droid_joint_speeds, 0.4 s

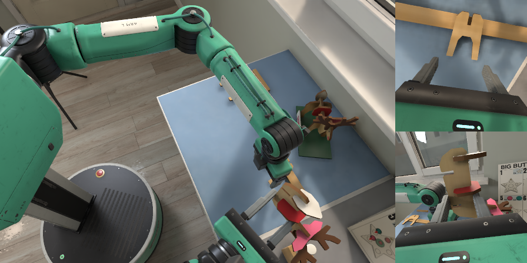R joints 42 5 -23 100 55 -49 161, 706 39 290, 58 82 -1, 82 -58 0, 45. L joints 84 33 -92 77 86 -84 82, 694 202 47, 0 0 -100, 60 -80 0, 88. Torso joints 576. Base. Camera 612 -102 798, -17 45 -88, 96 26 -6

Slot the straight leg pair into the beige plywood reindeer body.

[0.00, 0.00, 0.00, 0.00, 0.00, 0.00, 0.00, 0.68, 0.00, -0.01, -0.10, 0.11, -0.26, 0.08, 0.17, 0.20, 0.000, 0.000, 0.000, 0.000]
